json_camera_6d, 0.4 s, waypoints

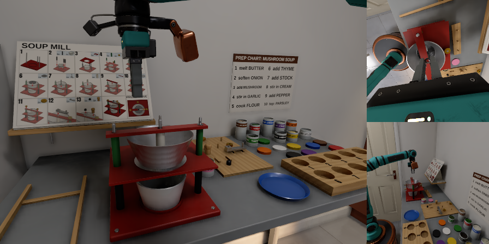R -107 -70 454, -1 96 27, -34 -26 91, 14. Base. Camera 353, 1 -97 -26
{"arm": {"position": [-0.107, -0.070, 0.454], "rotation": [-0.941, 0.086, -0.326, -0.337, -0.257, 0.906], "gripper": 0.014}, "base": [0.000, 0.000, 0.000]}

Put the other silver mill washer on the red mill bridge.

{"arm": {"position": [-0.157, -0.029, 0.428], "rotation": [-0.941, 0.078, -0.330, -0.339, -0.252, 0.906], "gripper": 0.009}, "base": [0.000, 0.000, 0.000]}
